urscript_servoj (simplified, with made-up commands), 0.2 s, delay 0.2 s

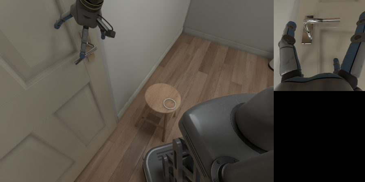R joints -45 39 76 -4 30 -39, 444 410 1116, 42 37 -82, -3 92 40, 126, tips 0 -73 123, 96 0 109, 0 72 123, -96 0 109. Torso joints 332. Camera -33 351 1382, 57 -17 -80, -26 -97 2
servoj([-0.7795, 0.6873, 1.3348, -0.0640, 0.5180, -0.6786])
rq_move(0)
set_thumb([0.000, -0.073, 0.123])
set_index([0.096, 0.000, 0.109])
set_middle([0.000, 0.072, 0.123])
set_ring([-0.096, 0.000, 0.109])
set_torso([0.332])

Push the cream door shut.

servoj([-0.7662, 0.7629, 1.2141, -0.0136, 0.5308, -0.7679])
set_ring([-0.097, 0.000, 0.109])
